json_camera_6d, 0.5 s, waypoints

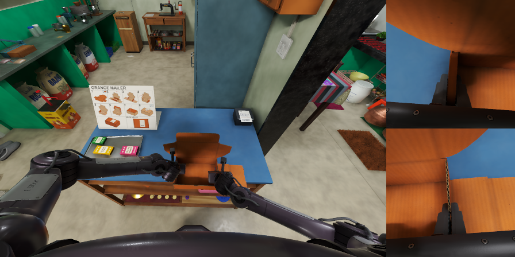R 130 243 770, 2 9 100, 100 2 -2, 3. L -93 216 797, 1 17 99, 100 4 -1, 10. Base. Head 0 50. Camera 1580, 0 -64 -76
{"right": {"position": [0.130, 0.243, 0.770], "rotation": [0.022, -0.996, 0.090, 1.000, 0.020, -0.019], "gripper": 0.003}, "left": {"position": [-0.093, 0.216, 0.797], "rotation": [0.039, -0.985, 0.166, 0.999, 0.037, -0.011], "gripper": 0.010}, "base": [0.000, 0.000, 0.000], "head": [-0.002, 0.872]}

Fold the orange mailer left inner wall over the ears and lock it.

{"right": {"position": [0.131, 0.242, 0.774], "rotation": [0.021, -0.996, 0.091, 1.000, 0.020, -0.018], "gripper": 0.000}, "left": {"position": [-0.093, 0.220, 0.805], "rotation": [0.051, -0.983, 0.178, 0.999, 0.052, -0.002], "gripper": 0.008}, "base": [0.000, 0.000, -0.001], "head": [-0.001, 0.872]}
